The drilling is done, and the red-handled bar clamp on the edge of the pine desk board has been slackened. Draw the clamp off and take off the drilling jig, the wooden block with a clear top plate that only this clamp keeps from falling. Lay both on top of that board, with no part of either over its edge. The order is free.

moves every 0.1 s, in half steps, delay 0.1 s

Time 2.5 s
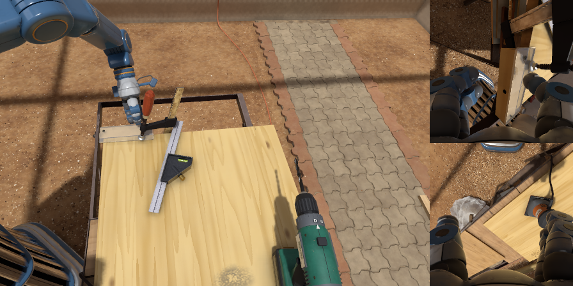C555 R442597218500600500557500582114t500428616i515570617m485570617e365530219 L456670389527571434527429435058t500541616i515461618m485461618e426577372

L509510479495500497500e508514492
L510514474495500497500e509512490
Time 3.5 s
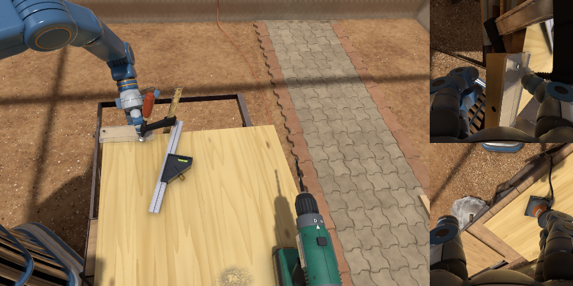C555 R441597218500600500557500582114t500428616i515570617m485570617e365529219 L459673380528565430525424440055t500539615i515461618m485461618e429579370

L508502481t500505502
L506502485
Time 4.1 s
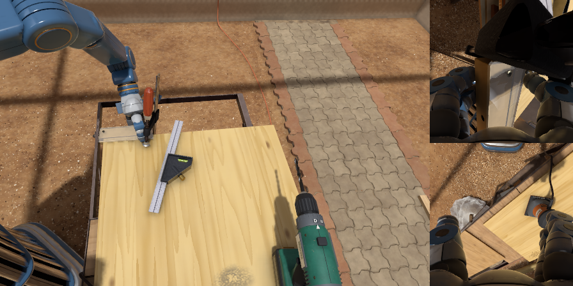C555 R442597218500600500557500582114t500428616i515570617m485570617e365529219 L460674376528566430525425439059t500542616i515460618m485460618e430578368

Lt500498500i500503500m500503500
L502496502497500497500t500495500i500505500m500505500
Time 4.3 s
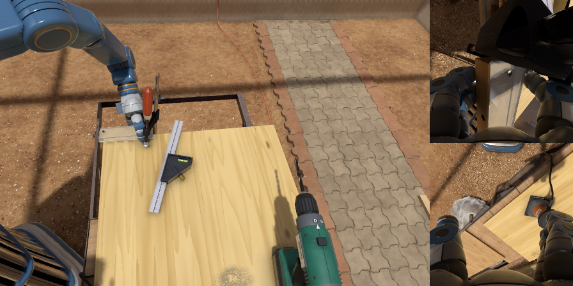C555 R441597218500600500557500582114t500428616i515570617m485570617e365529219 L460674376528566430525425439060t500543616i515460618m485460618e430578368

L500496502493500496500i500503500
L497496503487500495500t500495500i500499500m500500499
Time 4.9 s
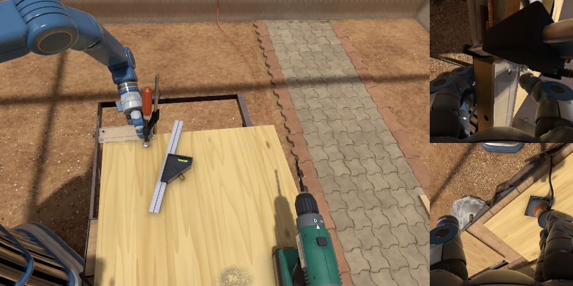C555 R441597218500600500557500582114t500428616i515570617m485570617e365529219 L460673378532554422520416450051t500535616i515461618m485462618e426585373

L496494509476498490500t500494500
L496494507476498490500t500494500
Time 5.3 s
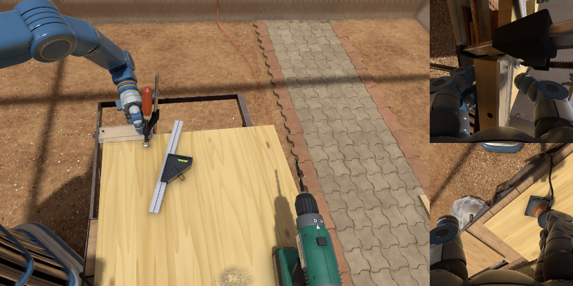C555 R441597218500600500557500582114t500428616i515570617m485570617e365529219 L459672379535536414514407467045t500529616i515461618m485461618e421594379

L498498502491500496500t500494500
Lt500494500
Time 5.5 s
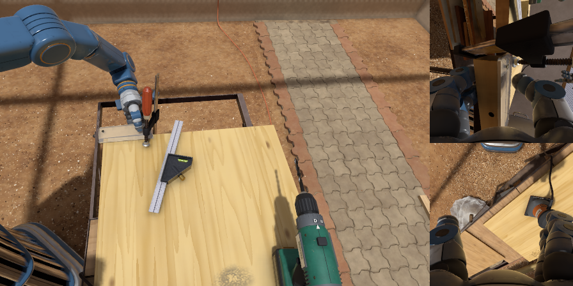C555 R441597218500600500557500582114t500428616i515570617m485570617e365529219 L459671380536530412511405472042t500525616i515461618m485461618e419598380

L500498500498500500500t500494500
Lt500494500
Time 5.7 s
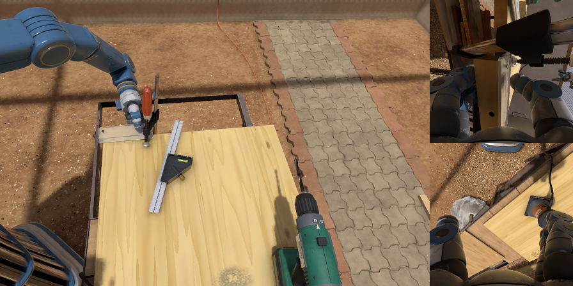C555 R441597218500600500557500582114t500428616i515570617m485570617e365529219 L459671380536528411511404474038t500522616i515461618m485461618e418599380

Lt500494500
Lt500494500
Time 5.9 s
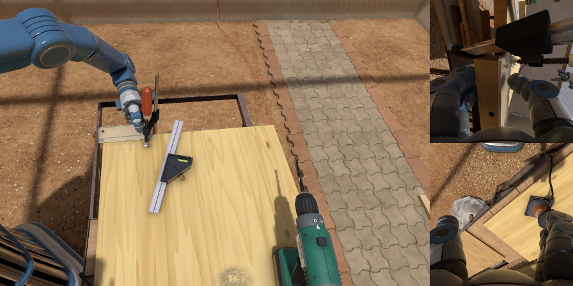C555 R441597218500600500557500582114t500428616i515570617m485570617e365529219 L459671380536528411511404474035t500519617i515461618m485461618e418600381

Lt500496499
Lt500491494i500509498m500509498
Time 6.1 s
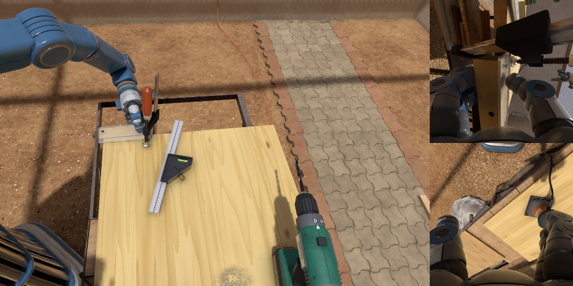C555 R441597218500600500557500582114t500428616i515570617m485570617e365529219 L459671380536528411511404474033t500516617i515460618m485461618e418600381

Lt500484488i500516495m500517495
L500494500t500480483i500522493m500522493
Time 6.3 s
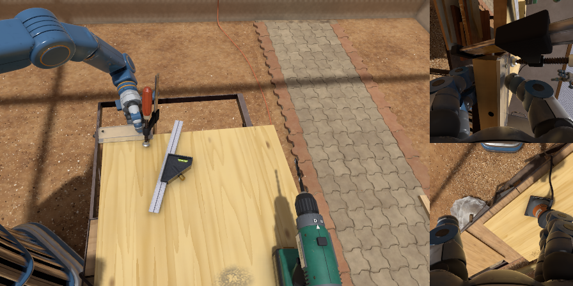C555 R441597218500600500557500582114t500428616i515570617m485570617e365529219 L459671380536528411511404474032t500515617i515461618m485461618e418600381

L500488502
L497482503m500521493
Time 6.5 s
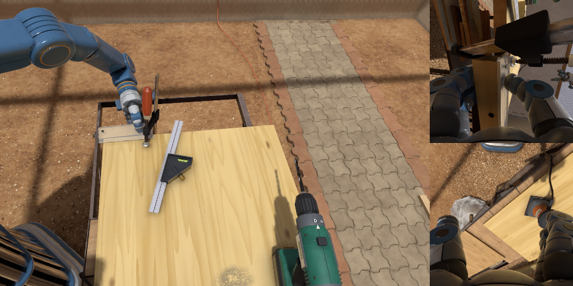C555 R441597218500600500557500582114t500428616i515570617m485570617e365529219 L459671380536528411511404474029t500514615i515463617m485462617e418599380

L495476505t500481485
L490474508
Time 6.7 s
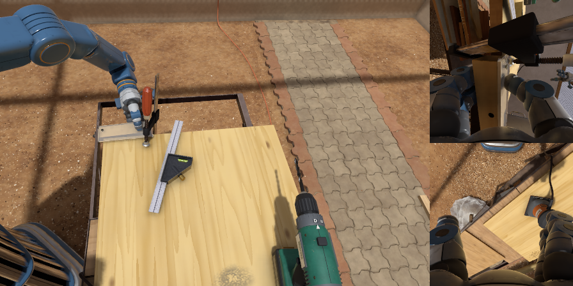C555 R441597218500600500557500582114t500428616i515570617m485570617e365529219 L459669381536528411510404474028t500514615i515463617m485463617e418597381

L485476511e491474514
L476480507e491472512
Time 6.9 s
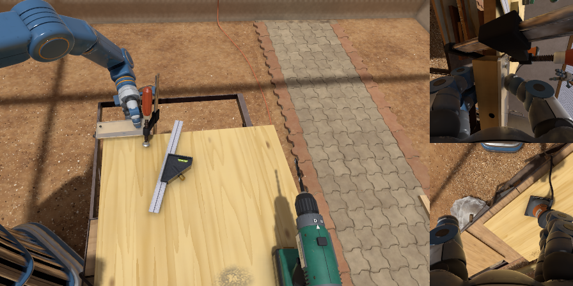C555 R441597218500600500557500582114t500428616i515570617m485570617e365529219 L458667381536528411511404474028t500514615i515463617m485463617e419595381

L466480505
L458478503e489464512
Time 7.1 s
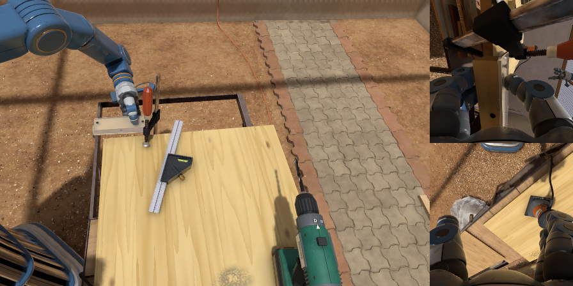C555 R441597218500600500557500582114t500428616i515570617m485570617e365530219 L456665382536528411511404474028t500514615i515463617m485463617e417592382

Re498500500 L455478500e482460516
L463470500
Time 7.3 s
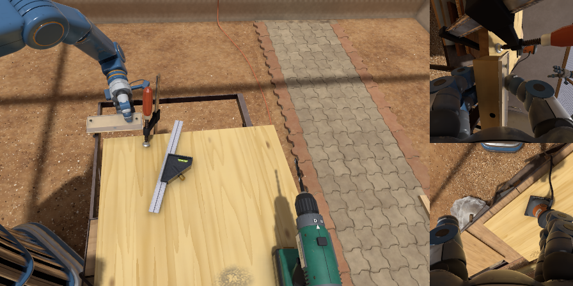C555 R441597218500600500557500582114t500428616i515570617m485570617e365530219 L451662382537528411511404474028t500514615i515464617m485463617e416588384

L473462500
L484464498
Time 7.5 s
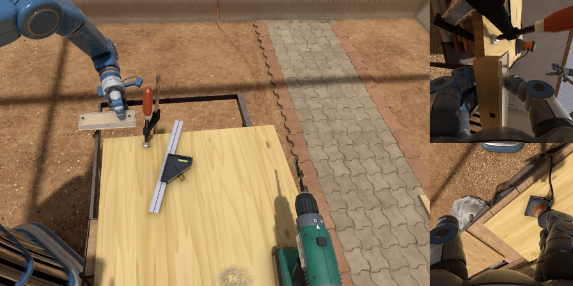C555 R441597218500600500557500582114t500428616i515570617m485570617e365530219 L447659382537528411510404474028t500514615i515464617m485463617e415583385

L492474498
L496486501
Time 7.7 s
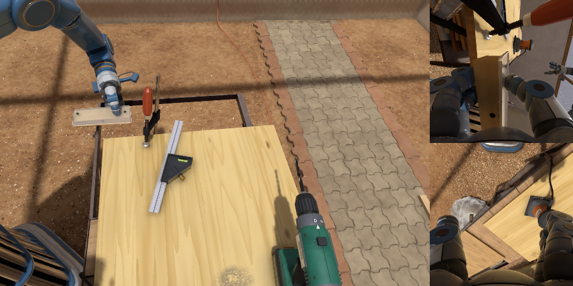C555 R441597218500600500557500582114t500428616i515570617m485570617e365530219 L445655382537528411511404474028t500514615i515464617m485463617e415579385

hold
hold
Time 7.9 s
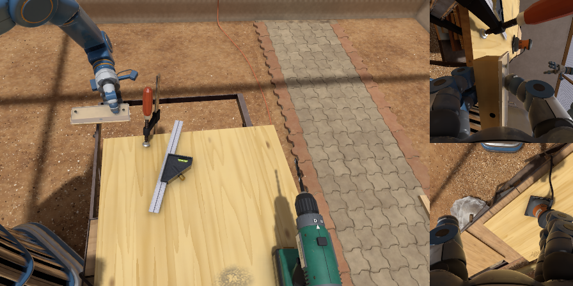C555 R441597218500600500557500582114t500428616i515570617m485570617e365530219 L444653382536528411510404474028t500514615i515464617m485463617e415577385

hold
L500500490503492503500
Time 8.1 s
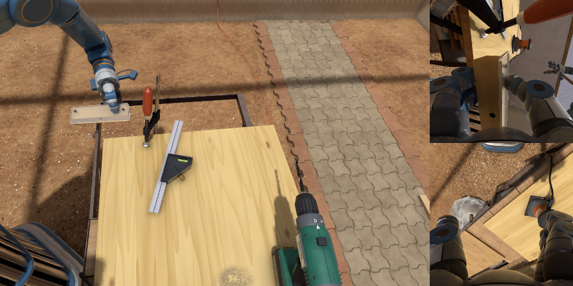C555 R441597218500600500557500582114t500428616i515570617m485570617e365530219 L444654382536528411510404474028t500514615i515464617m485463617e414577385

L503500476508480508500
L510498457515462514500
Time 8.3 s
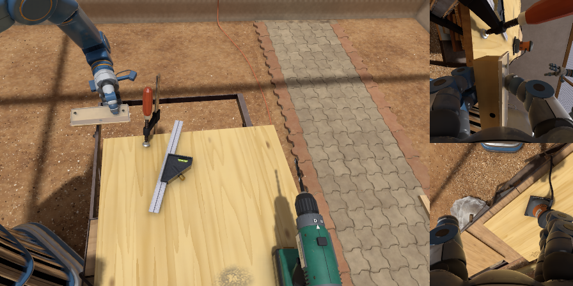C555 R441597219500600500557500582114t500428616i515570617m485570617e365530219 L445654380540530413513405473028t500514615i515464617m485463617e415576384

L516498438520448519500
L528496424523440524500
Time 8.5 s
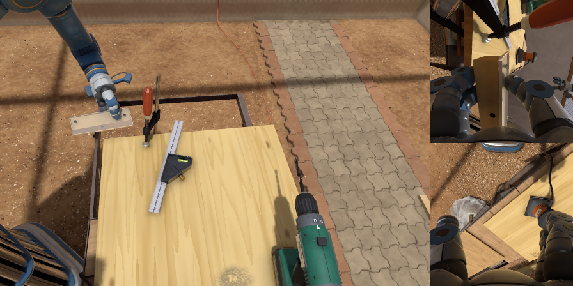C555 R441597218500600500557500582114t500428616i515570617m485570617e365530219 L446654375552538423523407470028t500514615i515464617m485463617e416568382

L537496418525438526500
L543496422523442526500
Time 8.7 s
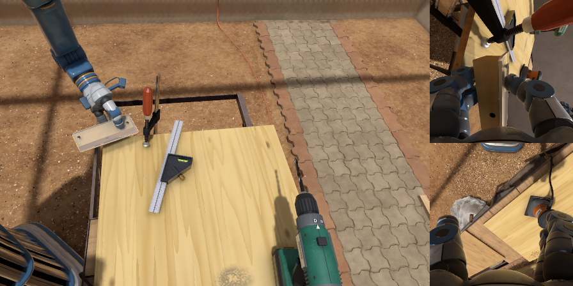C555 R441597218500600500557500582114t500428616i515570617m485570617e365530219 L450653366564549441539413469028t500514615i515464617m485463617e417556376

L545496430521444523500
L546500441521446523500e521446417
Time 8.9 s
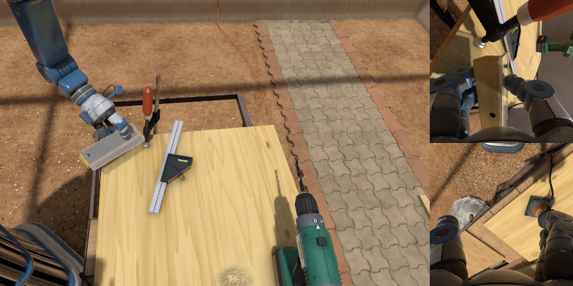C555 R441597218500600500557500582114t500428616i515570617m485570617e365530219 L455653358570560460553420472028t500514615i515464617m485463617e417546369

L549506450521448523500e534462397
L545508457518452521500e539478386
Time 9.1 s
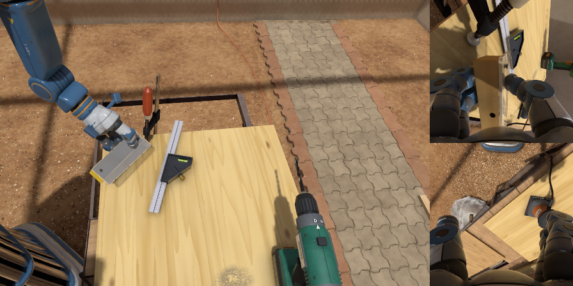C555 R441597218500600500557500582114t500428616i515570617m485570617e365529219 L460653351570568479565427478028t500514615i515464617m485463617e420540360

L531514472515462514500e536496404
L516526485510472510500e543516395
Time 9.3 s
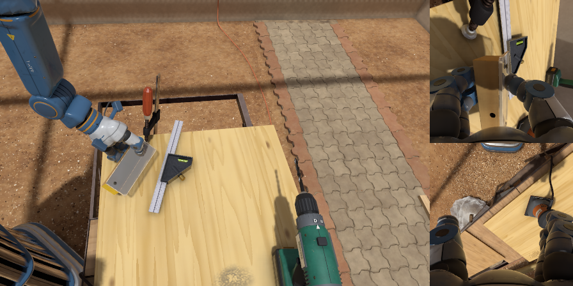C555 R441597218500600500557500582114t500428616i515570617m485570617e365530219 L464655347567574495573433485028t500514615i515464617m485463617e424538348

L513524495508480508500e545528369
L515514499508488502500e530526398
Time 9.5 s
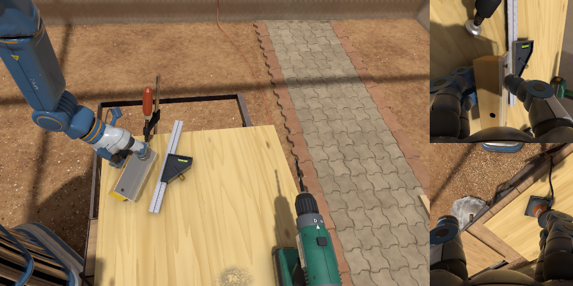C555 R441597219500600500557500582114t500428616i515570617m485570617e365530219 L465658346564577503577437490028t500514615i515464617m485463617e428539337

L510510500e517522453
L503512503e512518484
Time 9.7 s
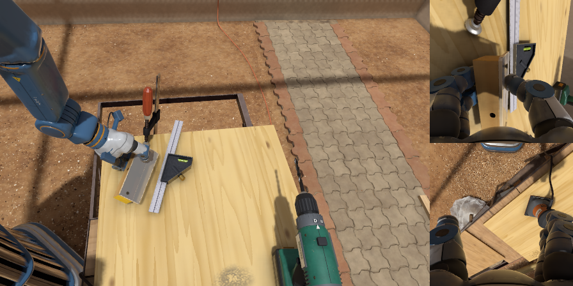C555 R442597218500600500557500582114t500428616i515570617m485570617e365529219 L467660345563577508578438491028t500514615i515464617m485463617e432542325

L502508502e508512494
Le503506497
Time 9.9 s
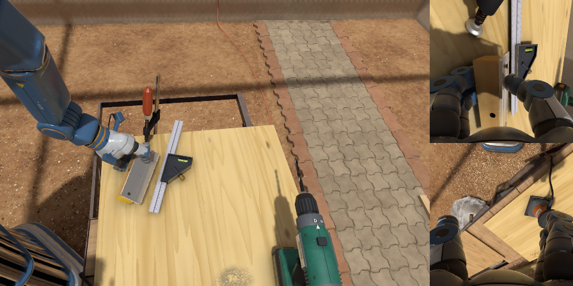C555 R441597219500600500557500582114t500428616i515570617m485570617e365529219 L467661346563577508577437491028t500514615i515464617m485463617e433544323

hold
hold
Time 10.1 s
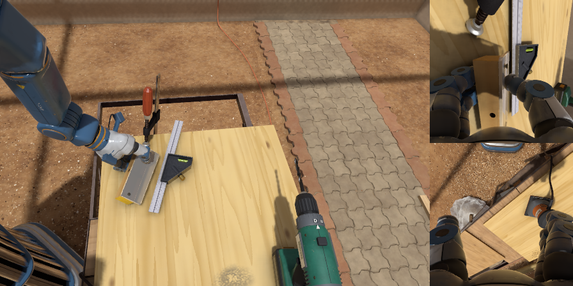C555 R441597218500600500557500582114t500428616i515570617m485570617e365529219 L467661345563577508577437491028t500514615i515464617m485464617e433544323

hold
Lt500486491i500513497m500514497
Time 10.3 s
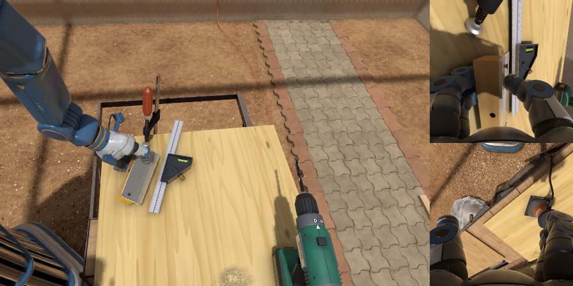C555 R441597218500600500557500582114t500428616i515570617m485570617e365530219 L467661345563577508577437491028t500514615i515464617m485464617e433544323

L502500500t500496497i500504499m500504499
Lt500501500i500499500m500499500
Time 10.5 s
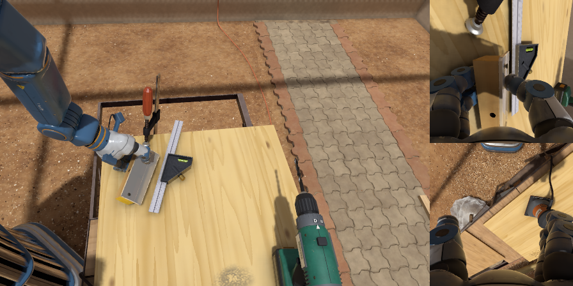C555 R441597218500600500557500582114t500428616i515570617m485570617e365530219 L467661345563577508577437491028t500514615i515464617m485463617e433544323

Lt500501500
Lt500501499i500498500m500498500
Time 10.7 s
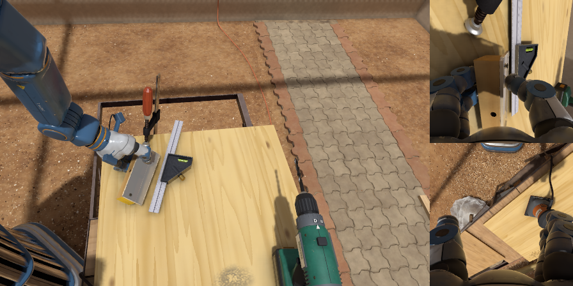C555 R441597218500600500557500582114t500428616i515570617m485570617e365529219 L467661345563577508577437491031t500516616i515463617m485463617e433544323

Lt500502499i500498500m500497500
Lt500508499i500493500m500493500
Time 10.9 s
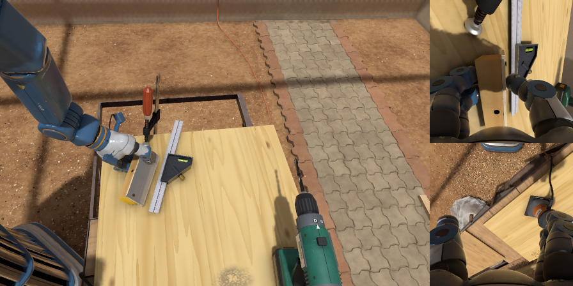C555 R441597218500600500557500582114t500428616i515570617m485570617e365529219 L467661345563577508577437491032t500517616i515462617m485462617e433544323

Lt500517499m500490500
Lt500519500i500495500m500488500
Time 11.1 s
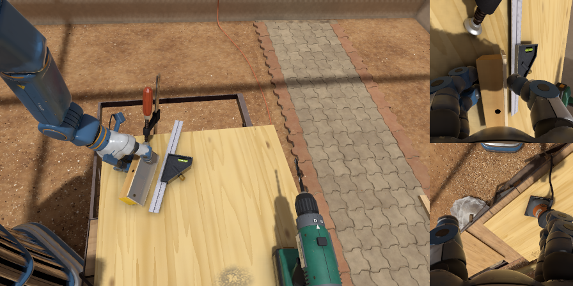C555 R441597218500600500557500582114t500428616i515570617m485570617e365529219 L467661345563577508577437491037t500520615i515459617m485461617e433544323

L498502502t500514500i500499500m500488500
Lt500507501i500502501m500488501
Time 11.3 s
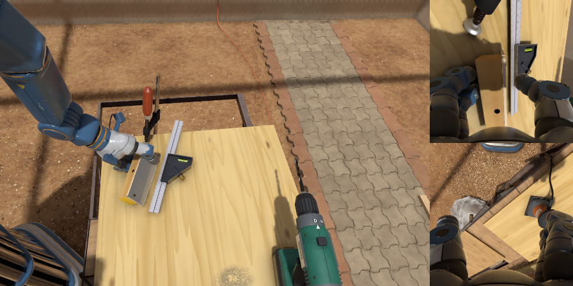C555 R441597218500600500557500582114t500428616i515570617m485570617e365529219 L467661345564577508577437491051t500532615i515457617m485459617e433544323

Li500504501m500487501
Li500505500m499487500
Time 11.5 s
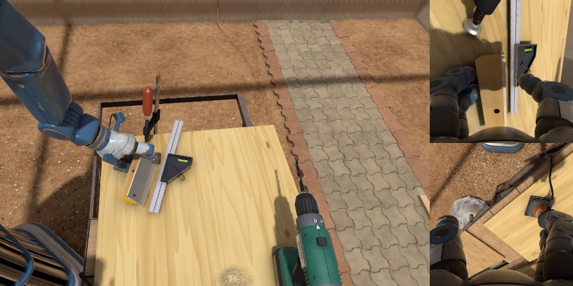C555 R441597218500600500557500582114t500428616i515570617m485570617e365529219 L467661345564577508577437491055t500535615i515457617m485458617e433544323

Li500505500m499486500
L496504501i500505500m499485500
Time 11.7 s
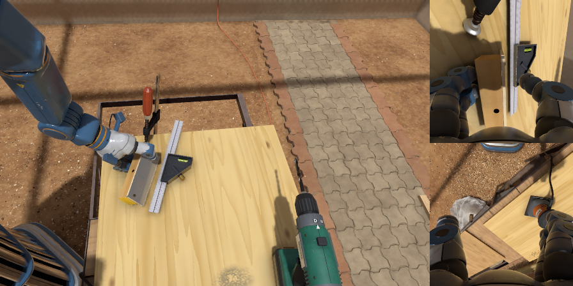C555 R441597218500600500557500582114t500428616i515570617m485570617e365529219 L467661345564577508577437491054t500536616i515460617m485458617e433544323

Li500505500
L494504501m499484499
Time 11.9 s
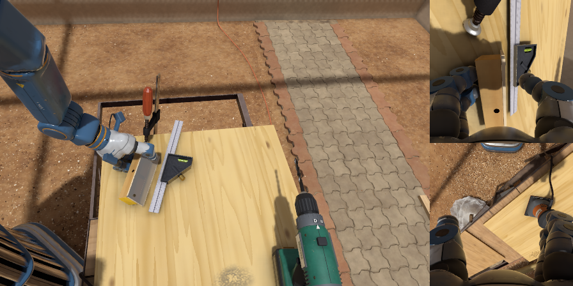C555 R441597218500600500557500582114t500428616i515570617m485570617e365529219 L467660346564577508577437492053t500536616i515462617m485458617e433544323

L487506501497504503500m499483499
L481506504496506507500m499483499
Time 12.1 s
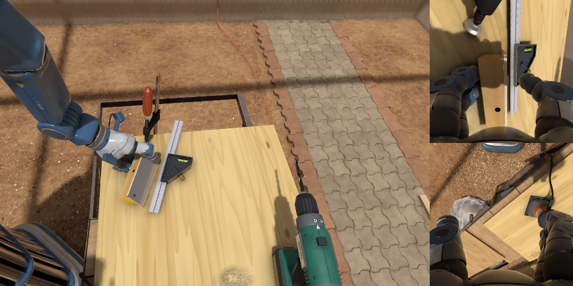C555 R441597218500600500557500582114t500428616i515570617m485570617e365529219 L467660345564577507577437491053t500536616i515464617m485457617e433544323

L474508506493510511500m499483499
L468510507493512513500m499483499
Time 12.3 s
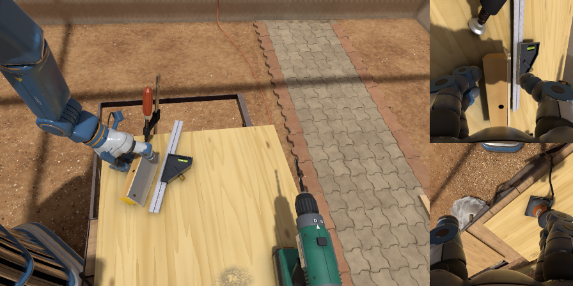C555 R441597218500600500557500582114t500428616i515570617m485570617e365529219 L464661346560580502579440490053t500536616i515465617m485456617e432542327

L466510506493512513500
L468508507493512511500m500483499
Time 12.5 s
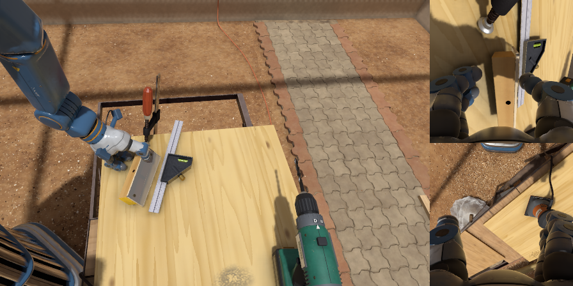C555 R441597218500600500557500582114t500428616i515570617m485570617e365530219 L462661346558582499581442489053t500536616i515465617m485455617e431541329

L472502508501512506500
L475494509511514498500m500483499
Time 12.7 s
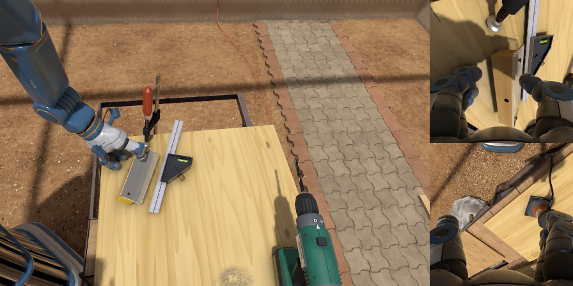C555 R441597218500600500557500582114t500428616i515570617m485570617e365530219 L459661347555583495582445486054t500536616i515465617m484454617e430540333

L483476519529518480500
L490460533545520463500m501488499
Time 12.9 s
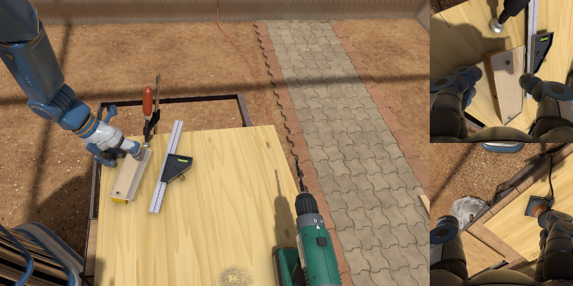C555 R441597218500600500557500582114t500428616i515570617m485570617e365530219 L457659348557582496580444479057t500536616i515465617m484448617e430540333

L498450553555524455500m501496499
L502446570562526453500m501511501
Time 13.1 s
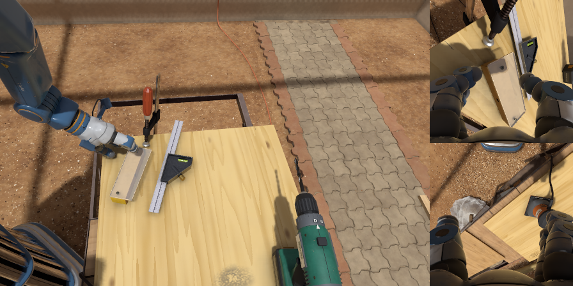C555 R441597218500600500557500582114t500428616i515570617m485570617e365530219 L456653354572569508565438456061t500536616i515465617m484440617e433543327

L501444578563526451500m500516501
L497446575561526450500m500516501e530582550
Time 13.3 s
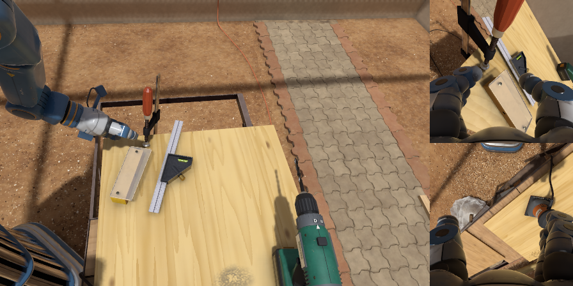C555 R441597218500600500557500582114t500428616i515570617m485570617e365529219 L456647362584552514548440436057t500536616i515465617m485447617e437551328

L493448566561526450500m500513500e514570589
L491452555556522453500m500509500e499554602
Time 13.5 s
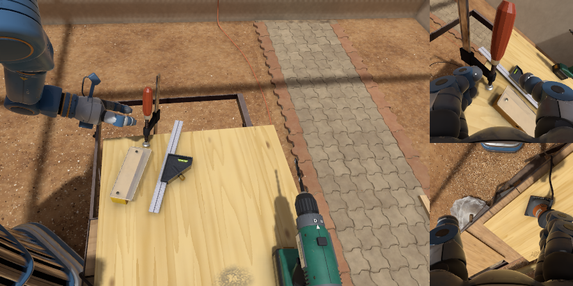C555 R441597218500600500557500582114t500428616i515570617m485570617e365530219 L456643368591538515535446424054t500536616i515465617m485453618e438555331

L497464538541516464500m500507500e489536582
L503480521526510477500m500506500e490520553
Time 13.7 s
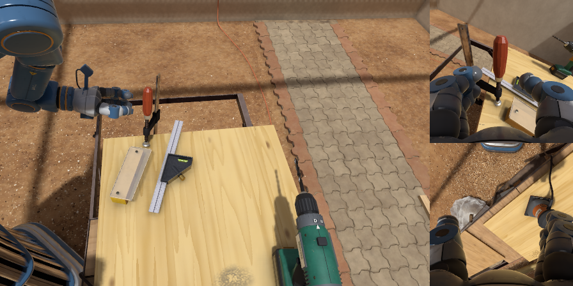C555 R441597218500600500557500582114t500428616i515570617m485570617e365530219 L455638373597520514522457412051t500536616i515465617m485458617e438561342

L503490507513506489500m500506500e494510525
L500496502
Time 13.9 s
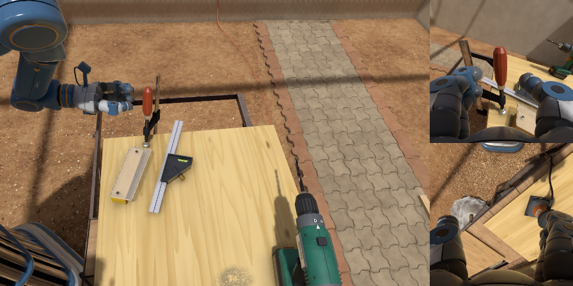C555 R441597218500600500557500582114t500428616i515570617m485570617e365530219 L456637375598513512516463408050t500536616i515465617m485461618e437563348

L500500502
hold
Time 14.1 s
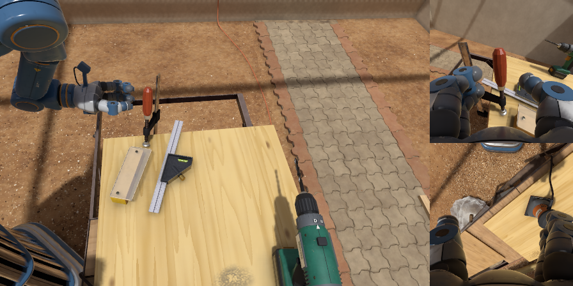C555 R441597218500600500557500582114t500428616i515570617m485570617e365530219 L456636375599512512515464408049t500536616i515465617m485464618e436564349

L502500500t500496500i500503500m500503500
L510500502t500495500i500505500m500505500e497494503
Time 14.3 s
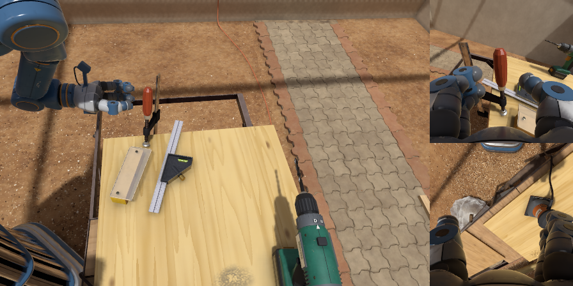C555 R441597218500600500557500582114t500428616i515570617m485570617e365530219 L456637375599512512515464408048t500536616i515465617m485465618e436564349

L520502503t500495500m500505500e494488509
L532504505t500495500i500505500m500505500e488482516
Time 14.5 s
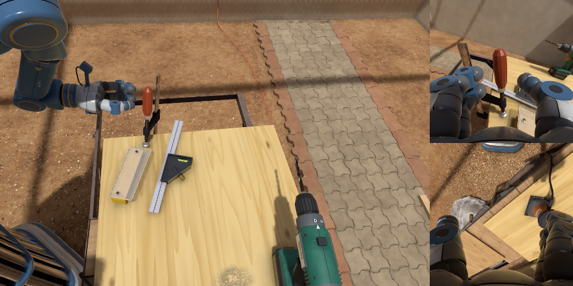C555 R441597218500600500557500582114t500428616i515570617m485570617e365530219 L457637375599512512515464408043t500533616i515468617m485467618e436563349

L541506507t500495500i500505500m500505500e488480516
L541504507t500495500i500505500m500505500e486482517
